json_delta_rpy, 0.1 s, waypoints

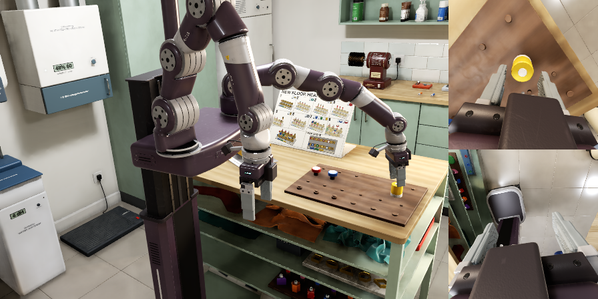R 331 -248 268, 0 0 -100, 0 -100 0, 94. L 593 420 81, 12 6 -99, 47 -88 0, 55. Base. Camera 693 -1024 759, -46 81 -37, 88 48 -6

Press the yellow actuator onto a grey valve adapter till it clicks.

{"right": {"position": {"x": -1.1, "y": -0.1, "z": 0.3}}, "left": {"position": {"x": 0.7, "y": 0.1, "z": -1.4}, "rotation": {"roll": 0.2, "pitch": -0.5, "yaw": 0.2}}, "base": {"forward": 0.7, "left": -0.2, "turn_left": 0.0}}
